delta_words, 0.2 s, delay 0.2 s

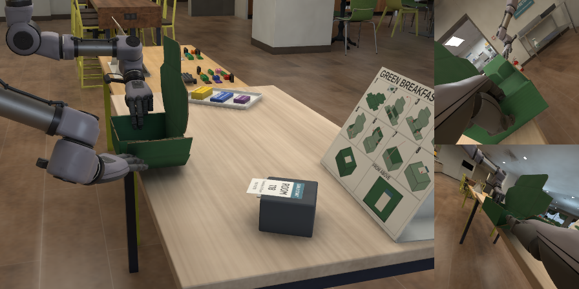R -243 512 1048, -3 92 38, 40 -34 85, 28, tips 55 104 74, 30 140 101, 5 153 103, -20 145 97, -45 124 84. L -236 493 1465, 11 96 -26, -26 28 92, 5, tips 16 -35 123, 21 -55 125, 5 -55 126, -12 -43 54, -28 -40 51. Base. Camera 1345, 0 35 94, 100 -1 0

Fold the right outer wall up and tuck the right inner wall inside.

R right 5 up 20 away 21 ccw 10 open 1i501503497m500502497r500501499l500500500 L left 5 down 13 near 4 tipleft 2 close 5t501489497i500506498m500507497r500501501l500500500 B500500500
